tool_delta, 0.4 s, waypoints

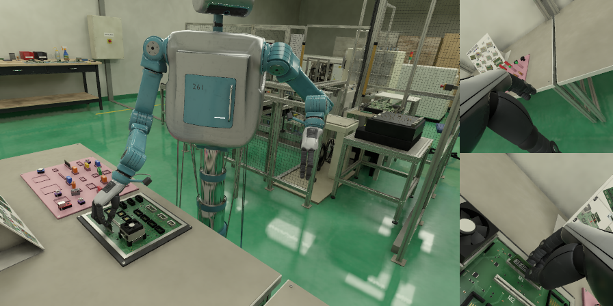R -372 590 782, -5 100 -6, -65 -8 -76, 0, tips 15 41 124, 23 54 125, 6 53 125. L 274 392 863, 0 100 0, 20 0 98, 96, tips 15 12 123, 21 -106 124, 4 -106 125. Base. Camera 622, 2 38 93, 100 -6 0

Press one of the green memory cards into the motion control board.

R500500502500500500500t500499500i500501500m499501500 L500500500 B500500500
